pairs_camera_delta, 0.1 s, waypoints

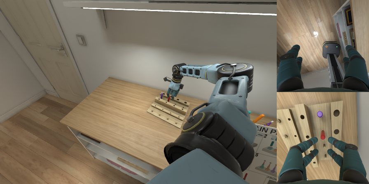R 252 26 793, 0 75 66, 64 -51 57, 25, tips 18 -20 131, 19 21 131, -19 20 131, -19 -20 131. L -476 167 254, 0 75 66, 70 -47 54, 112, tips 19 66 131, 19 -66 131, -19 -66 131, -19 66 131. Base. Head -46 41. Camera 634, 0 -75 -66

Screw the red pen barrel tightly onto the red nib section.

R: position x=+1 y=+19 z=+16 rotation rx=-0.2 ry=+0.1 rz=+0.0 grip=-1 thumb thumb_x=+0 thumb_y=+0 thumb_z=+0 index index_x=+0 index_y=+0 index_z=+0 middle middle_x=+0 middle_y=+0 middle_z=+0 ring ring_x=+0 ring_y=+0 ring_z=+0 | L: position x=+0 y=+0 z=+0 rotation rx=+0.1 ry=+0.0 rz=+0.0 | base forward=-1 left=+0 turn_left=+0.0 | head pan=+1.0 tilt=-0.1
